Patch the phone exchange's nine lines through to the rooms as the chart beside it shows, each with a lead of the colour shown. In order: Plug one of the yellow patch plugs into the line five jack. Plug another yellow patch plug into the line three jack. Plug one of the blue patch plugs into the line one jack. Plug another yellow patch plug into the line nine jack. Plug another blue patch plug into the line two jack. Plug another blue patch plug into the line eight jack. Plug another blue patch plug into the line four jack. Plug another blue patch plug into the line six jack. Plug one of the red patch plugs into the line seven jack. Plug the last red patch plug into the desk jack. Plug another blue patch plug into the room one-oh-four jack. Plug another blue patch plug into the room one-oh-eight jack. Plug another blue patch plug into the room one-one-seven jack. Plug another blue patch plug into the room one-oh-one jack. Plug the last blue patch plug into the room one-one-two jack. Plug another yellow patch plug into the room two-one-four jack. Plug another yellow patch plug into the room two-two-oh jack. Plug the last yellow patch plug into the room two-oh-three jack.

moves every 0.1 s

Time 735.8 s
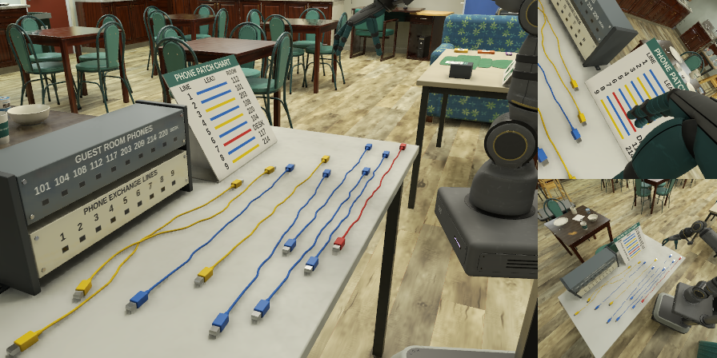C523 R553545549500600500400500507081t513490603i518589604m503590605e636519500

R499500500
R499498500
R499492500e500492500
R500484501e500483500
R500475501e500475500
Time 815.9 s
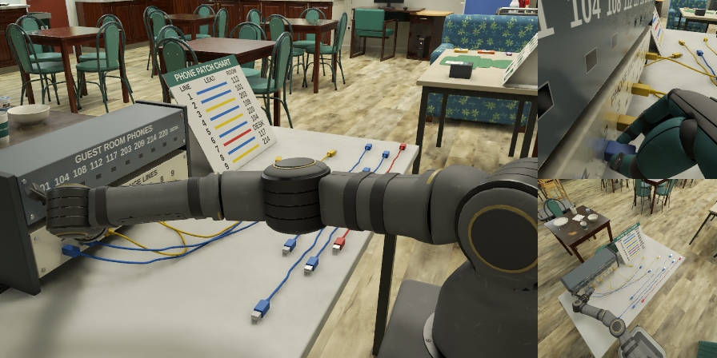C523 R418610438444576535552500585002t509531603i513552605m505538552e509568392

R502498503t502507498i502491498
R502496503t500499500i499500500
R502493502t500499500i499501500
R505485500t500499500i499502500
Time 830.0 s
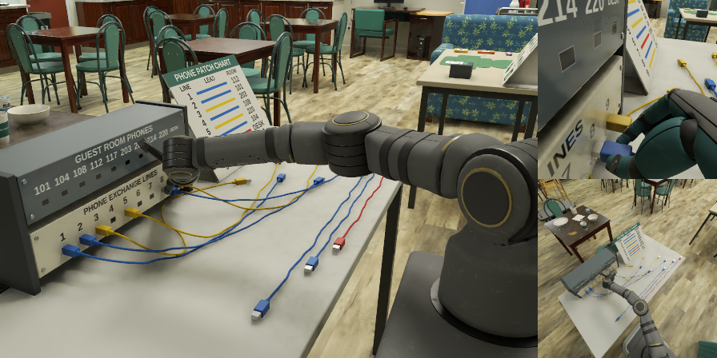C523 R446610492444575535553500585004t512528604i513551605m506538553e533562427

Rt506530485i506470484
hold
R498500500i506470484m500501499
Rt506529486
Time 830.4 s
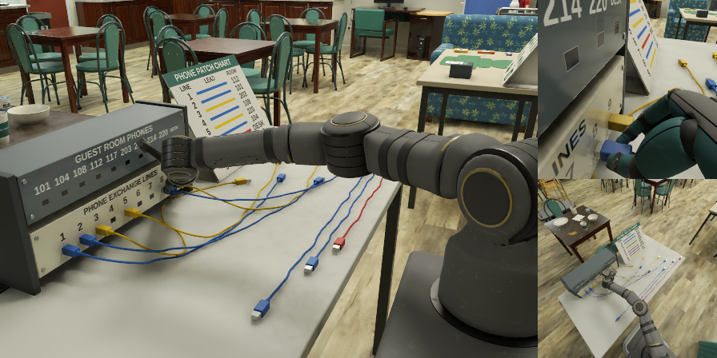C523 R445610492444575535553500585003t512529604i513551605m506538553e532562427

hold
hold
R497501501
R495501501
R494501501
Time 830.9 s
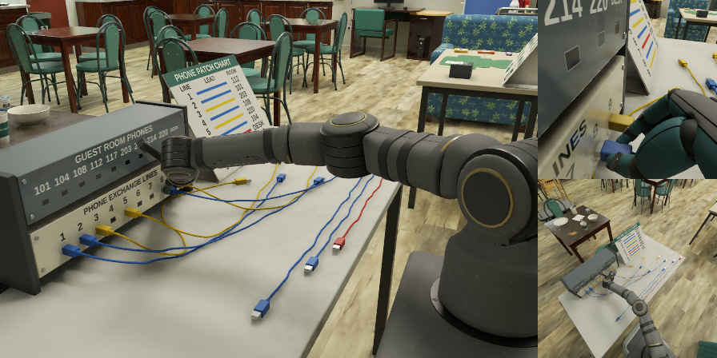C523 R445610492444575535553500585003t512529604i513551605m506538553e532562426

R493500501
R493500501500499500500
R493501501
R493501501
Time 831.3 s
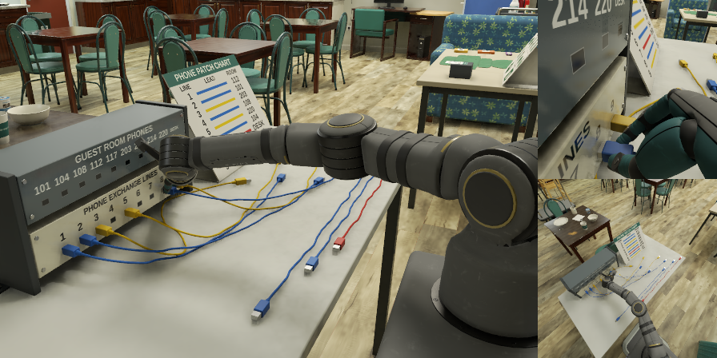C523 R444610492445576535553500585003t511529603i513551605m506538553e530563425

R492501501
R492501501
R491502501
R491502501t506528486
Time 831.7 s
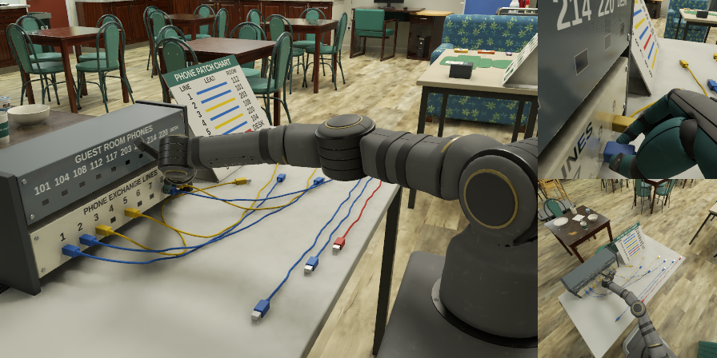C523 R444610492445576535553500585002t509530603i513551605m506538553e529563425

hold
hold
hold
hold
hold
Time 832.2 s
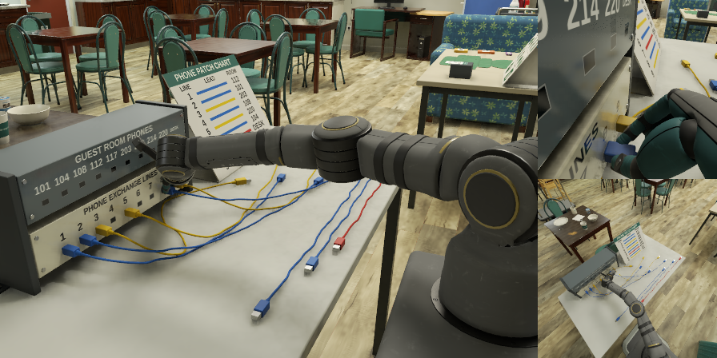C523 R443610493445576535553500585002t508530603i513552606m506538553e528563424

R499500501t504514495i503483494
R502498503t499500500i500499500
R502496503t500499500i500501500
R502493503t500499500i500501500
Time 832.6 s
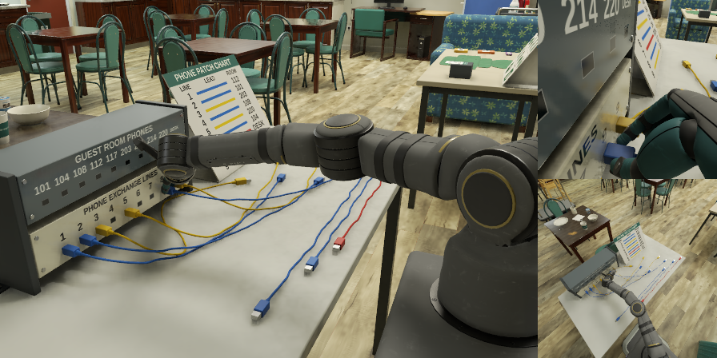C523 R443610493444576534552500585006t507527603i513553606m506538553e529563425

R505485500t501499500i500502500
R511477497500499500500t501499500i500503500e520490515
R524475490500494500500t503495500i500505500m500498503
R537478484500488500500t504495500m500499503
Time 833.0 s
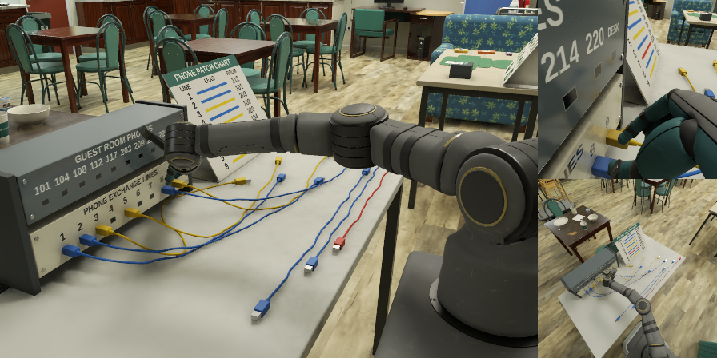C523 R448603491443575533549500587010t509524604i513557606m506537554e535560429

R544485476500482500500t504496501m500498506
R545491470500479500500i500500499m500499506e578488524
R541497465500477500500m500500505
R536498462499476500500
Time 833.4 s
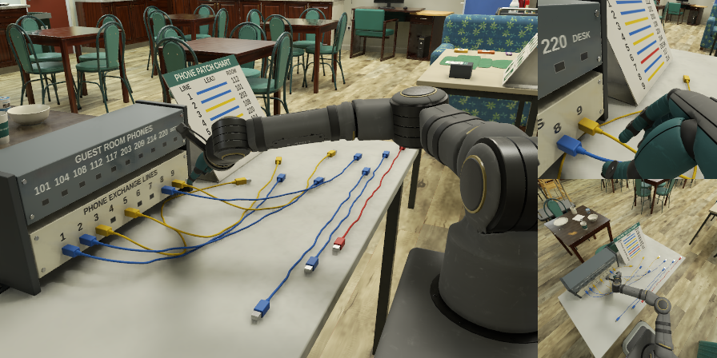C523 R462600482437575520528499596013t512521604i513558605m506536561e560555438

R533500459499476500500
R531501457499476500500m499500501
R530502456499476500500e554494493
R528501456499476500500m500500501e552494490
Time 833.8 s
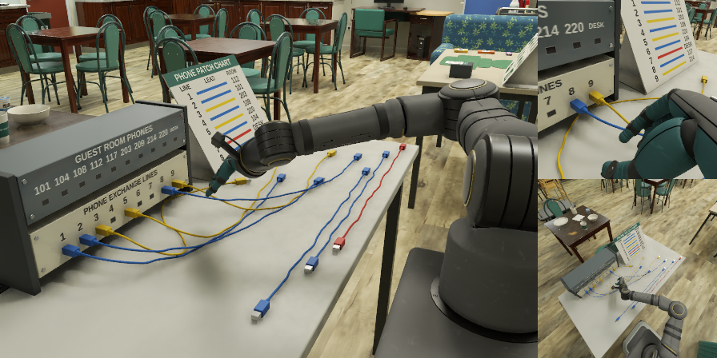C523 R472600468434575502502499600013t512521605i513558605m505536562e579552438

R528501456499476500500e549494487
R527500456499476500500e546490485
R527501457499476500500e543487483
R527502457499476500500e540483481
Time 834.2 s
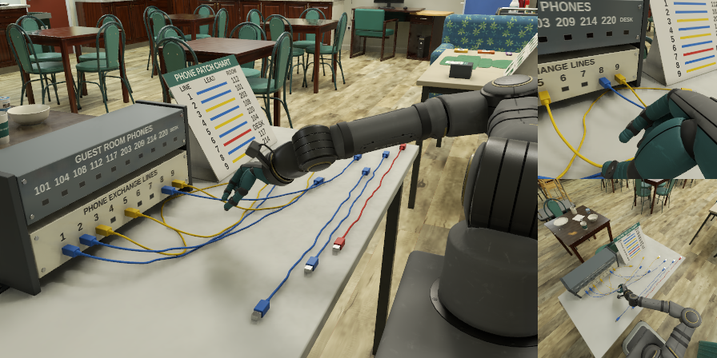C523 R481600453436575485476499597013t512521605i513558605m506536562e594550434

R527502457499476500500e534480480
R527502457499476500500
R525501459499476500500
R524502461499476500500
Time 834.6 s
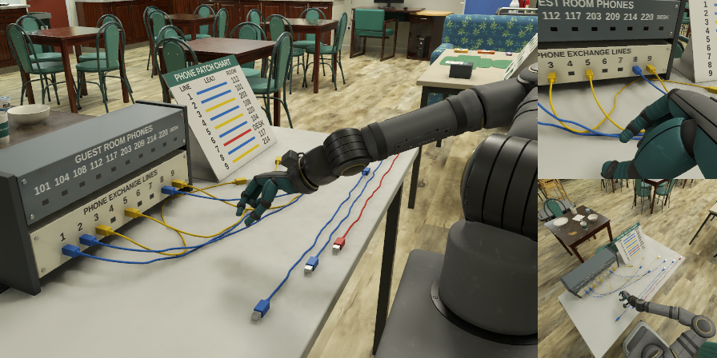C523 R490600439442575468451499587013t512521605i513558605m506536562e604542427

R522503464499476500500
R520504467499476500500
R520509470499476501500
R520515471499476500500
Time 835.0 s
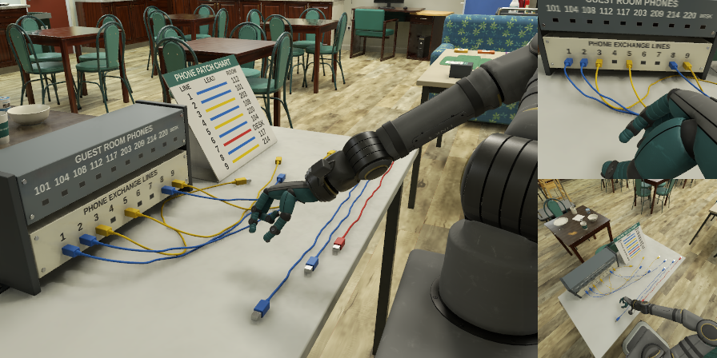C523 R497602428452575454430499571013t512521605i513558605m506536562e604527421

R518522472499479500500
R515525474499482500500
R511524478499486500500
R508519483499490500500
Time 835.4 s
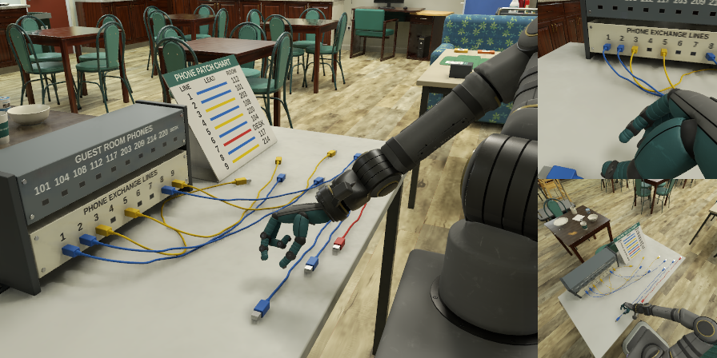C523 R502610419462574445417499556013t512521605i513558605m506536562e601524422

R505512490
R502506495500497499500
hold
hold
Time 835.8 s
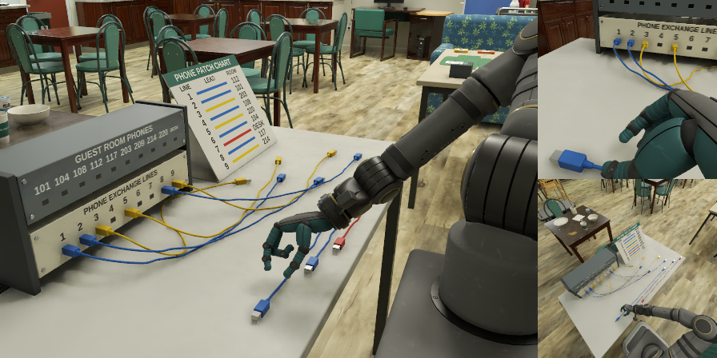C523 R504612417465574443415500553013t512521605i513558605m506536562e600526423

R500500500500500500500
hold
hold
hold
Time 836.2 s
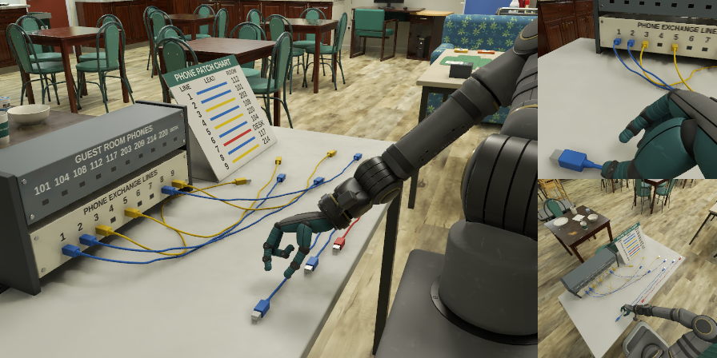C523 R504612417464574443415500553013t512521605i513558605m506536562e600526423

R496502495
R492505488
R488509480
R486511476500501500500
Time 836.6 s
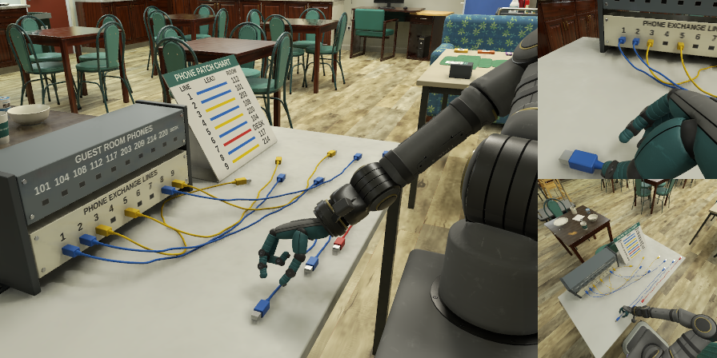C523 R501614413464574443415500553013t512521605i513558605m506536562e601530425

R486514476
R488515479
R492516486
R495514492
